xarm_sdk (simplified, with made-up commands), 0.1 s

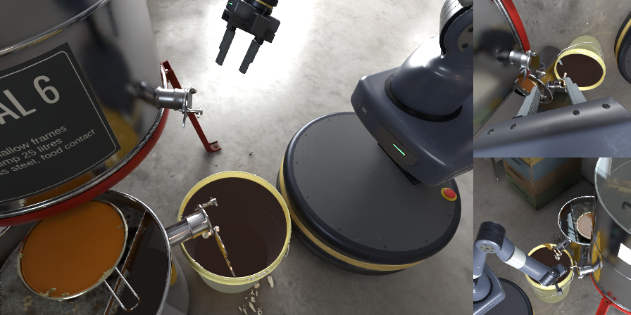R 427 -223 641, 51 21 -84, -86 15 -48, 52. Camera 639 263 1037, -25 -51 -82, -92 39 4
arm.set_servo_cartesian([426.8, -222.6, 641.1, -149.9, 14.7, -91.3])
arm.set_gripper_position(400)

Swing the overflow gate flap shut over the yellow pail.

arm.set_servo_cartesian([427.9, -204.7, 626.4, -153.3, 1.0, -81.7])
arm.set_gripper_position(90)
